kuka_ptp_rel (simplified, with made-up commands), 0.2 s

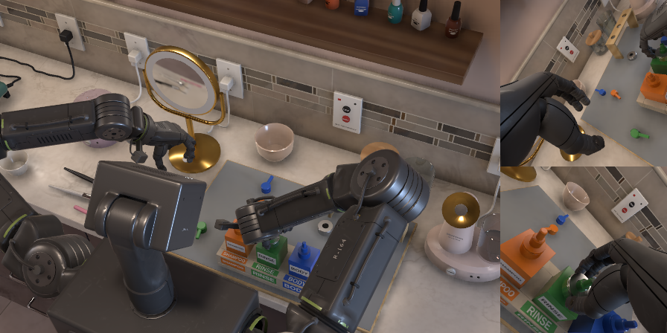R joints 115 11 -127 125 53 -63 121, 425 7 990, 0 0 -100, 99 12 0, 28, tips 13 18 104, 20 58 105, 6 59 106, -9 36 47, -18 35 43. L joints 134 75 -122 133 87 -57 30, 424 219 1129, 0 0 -100, -86 50 0, 44, tips 13 -11 105, 20 -67 106, 5 -67 105, -8 -34 56, -18 -33 49. Torso joints 777. Base. Camera -331 -415 2192, 57 34 -75, 46 -89 -6

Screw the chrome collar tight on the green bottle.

R: PTP_REL {A1 -0.97, A2 1.05, A3 1.09, A4 0.10, A5 -0.25, A6 -0.83, A7 -1.63}
R: GRIP(14.2)
R: SET_thumb({thumb_x -5.4, thumb_y -17.2, thumb_z 5.0})
R: SET_index({index_x 1.5, index_y 8.3, index_z 1.9})
R: SET_middle({middle_x 0.8, middle_y 9.3, middle_z 3.1})
L: PTP_REL {A1 0.13, A2 -0.04, A3 0.10, A4 -0.06, A5 0.22, A6 -0.13, A7 -0.06}
L: GRIP(44.3)
SET_torso({t1 -1.2})
